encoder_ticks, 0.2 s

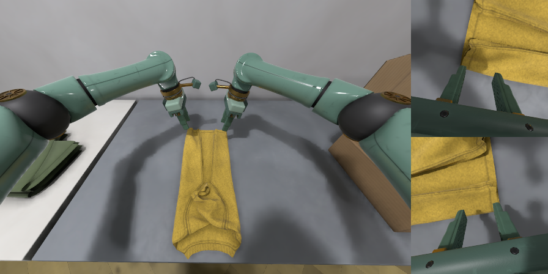R joints 106 18 -88 65 129 -100 -13, 639 -77 75, -1 23 -97, 100 0 -1, 42. L joints 107 19 -89 64 130 -97 -15, 643 76 80, 0 -25 -97, -100 0 0, 42. Torso joints 190. Base. Head 0 45. Camera 215 0 425, 71 0 -71, 0 -100 0
3249,2257,1051,2785,3516,914,1895,42,3261,2259,1035,2778,3530,939,1875,42,190,0,0,2048,2047,2560

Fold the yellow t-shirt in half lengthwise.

3214,2210,1059,2690,3484,933,1836,40,3225,2197,1044,2663,3500,955,1811,40,190,0,0,2048,2048,2560
